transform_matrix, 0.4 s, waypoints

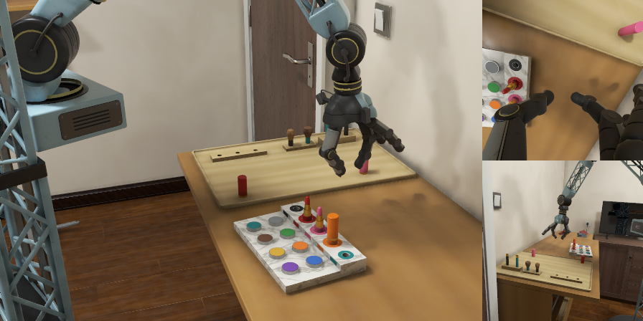R 569 -418 133, 8 -1 -100, 98 -15 8, 31, tips 0 -28 175, 30 123 158, 0 26 177, -30 123 158. Camera -374 -1220 690, 56 72 -41, 78 -63 -4
matrix: 0.153 0.985 0.080 0.569 0.988 -0.153 -0.012 -0.418 0.000 0.081 -0.997 0.133; gripper: 0.031; thumb: 0.000 -0.028 0.175; index: 0.030 0.123 0.158; middle: 0.000 0.026 0.177; ring: -0.030 0.123 0.158

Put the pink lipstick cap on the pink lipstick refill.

matrix: -0.146 0.985 0.090 0.698 0.989 0.145 0.013 -0.341 -0.001 0.091 -0.996 0.120; gripper: 0.033; thumb: 0.000 -0.028 0.176; index: 0.030 0.125 0.157; middle: 0.000 0.027 0.177; ring: -0.030 0.125 0.157
